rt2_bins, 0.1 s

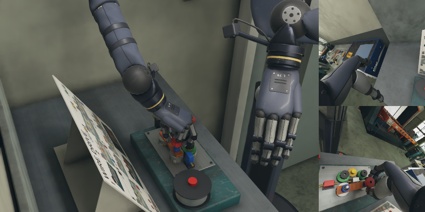R 308 -277 1004, 1 0 -100, -6 100 0, 28, tips 14 25 124, 24 68 125, 6 67 125, -10 42 56, -22 42 51. L 503 -78 1239, 0 0 -100, -100 0 0, 96, tips 15 12 123, 21 -106 124, 4 -106 125, -13 -107 122, -28 -104 102. Camera 1074 -126 1739, -76 -20 -62, -26 97 0

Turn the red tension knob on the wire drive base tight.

0 127 128 128 128 128 169 168 128 127 128 128 129 128 128 129 128 128 128 128 128 128 128 128 128 128 128 128 128 0 128 128 128 128 128 128 128 128 128 128 128 128 128 128 128
